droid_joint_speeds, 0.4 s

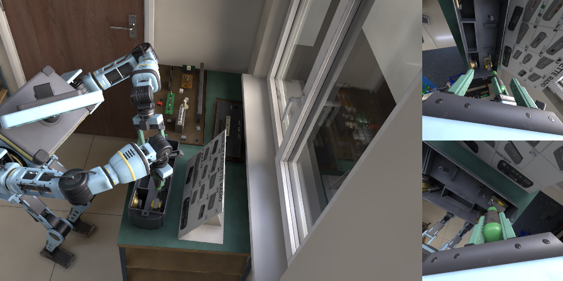R joints 137 -1 -90 56 102 -99 -4, 580 27 215, 0 -1 -100, 89 -46 1, 29. L joints 156 46 -97 115 -76 71 163, 499 135 289, 37 -30 -88, 93 11 36, 80. Torso joints 335. Base. Camera 943 -758 1461, -15 65 -75, 92 36 13

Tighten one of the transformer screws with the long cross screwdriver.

[0.07, 0.05, -0.12, 0.08, 0.13, 0.07, 2.13, 1.00, 0.01, 0.00, 0.00, 0.00, 0.00, 0.00, 0.00, 0.27, -0.002, 0.000, 0.000, 0.000]
